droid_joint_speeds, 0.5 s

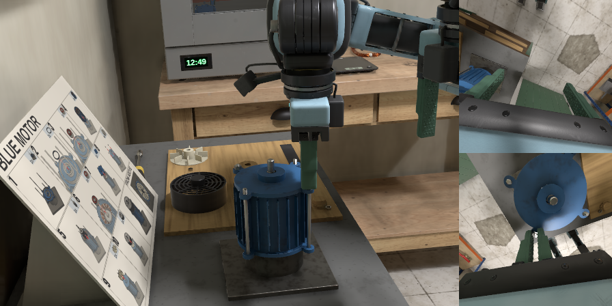R joints 135 8 -91 73 104 -96 -93, 547 -7 167, 0 0 -100, -38 -92 0, 9. L joints 143 36 -82 107 115 -105 76, 431 144 251, 0 0 -100, 0 100 0, 110. Torso joints 378. Base. Camera 837 624 479, -25 -90 -36, -95 29 -6

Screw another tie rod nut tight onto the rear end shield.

[0.11, -0.01, -0.17, 0.00, 0.14, 0.11, 2.15, 0.94, 0.00, 0.00, 0.00, 0.00, 0.00, 0.00, 0.00, 0.00, 0.000, 0.000, 0.000, 0.000]
